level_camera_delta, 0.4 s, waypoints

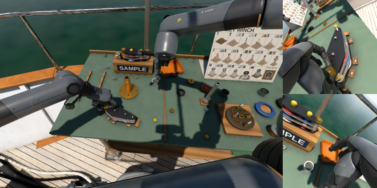R 93 445 482, 0 100 0, 26 0 97, 71, tips 17 -13 122, 29 105 124, 6 44 75, -13 40 67. L -173 550 319, -2 100 -1, -98 -2 -19, 8, tips 16 -30 108, 26 -64 109, 6 -45 64, -14 -42 57. Base. Head -10 54. Camera 609, 0 81 59, 100 0 0

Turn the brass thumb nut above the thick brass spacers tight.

R499500500t500500500i500500500m500500501r500500500 L499502500500460500505t500504501i500497499m500500500r500501501 B500500500
